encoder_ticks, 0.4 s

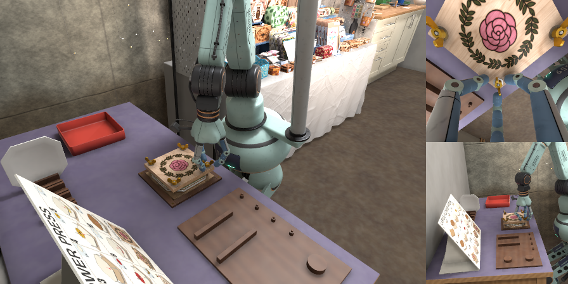R joints -30 -2 133 -10 39 -159, 264 155 64, 1 0 -100, -96 -27 -1, 33, tips 0 -25 146, 21 12 146, -21 13 146. Torso joints 149. Base. Camera 690 650 560, -56 -62 -54, -75 66 1
1707,2028,3561,1939,2492,244,33,0,-25,146,21,12,146,-21,13,146,149,0,0,2048

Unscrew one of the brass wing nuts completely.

1667,2008,3594,1926,2483,294,46,0,-31,146,26,15,146,-27,16,146,149,0,0,2048
